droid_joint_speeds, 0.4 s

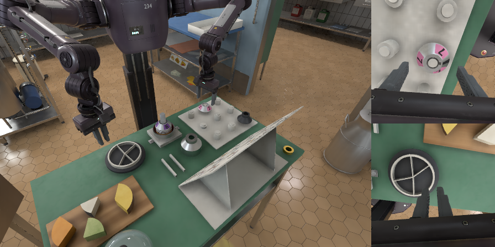R joints 114 45 -127 83 -72 18 104, 549 -322 1007, 1 0 -100, 39 -92 1, 13. L joints 105 44 -126 115 -63 -1 87, 408 193 918, 0 1 -100, -95 -32 0, 84. Torso joints 787. Base. Camera 1103 -301 1505, -66 36 -67, 48 88 0

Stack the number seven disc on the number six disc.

[0.00, 0.00, 0.00, 0.00, 0.00, 0.00, 0.00, 0.88, -0.36, 0.01, 0.10, -0.17, 0.08, -0.21, -0.12, 0.24, -0.002, 0.000, 0.000, 0.000]
